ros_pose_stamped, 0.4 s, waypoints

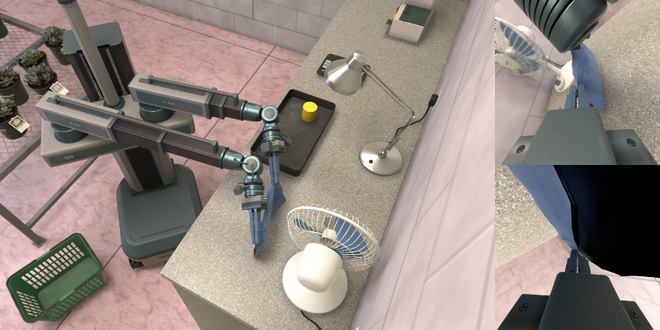R 728 388 127, 89 -23 -38, 44 65 62, 3. L 536 517 128, 90 -22 -38, -43 -62 -66, 3. Camera 1191 255 1225, -56 14 -82, 28 96 -3
right_pose: {position: {x: 0.7283, y: 0.3876, z: 0.1275}, orientation: {x: 0.397, y: 0.731, z: 0.135, w: 0.538}}
right_gripper: {position: 0.0029}
left_pose: {position: {x: 0.5365, y: 0.5166, z: 0.1280}, orientation: {x: -0.725, y: 0.407, z: -0.535, w: 0.152}}
left_gripper: {position: 0.0031}

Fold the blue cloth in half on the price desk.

right_pose: {position: {x: 0.7263, y: 0.4750, z: 0.1369}, orientation: {x: 0.308, y: 0.761, z: 0.220, w: 0.528}}
right_gripper: {position: 0.0054}
left_pose: {position: {x: 0.5069, y: 0.5498, z: 0.1378}, orientation: {x: -0.762, y: 0.300, z: -0.543, w: 0.184}}
left_gripper: {position: 0.0054}
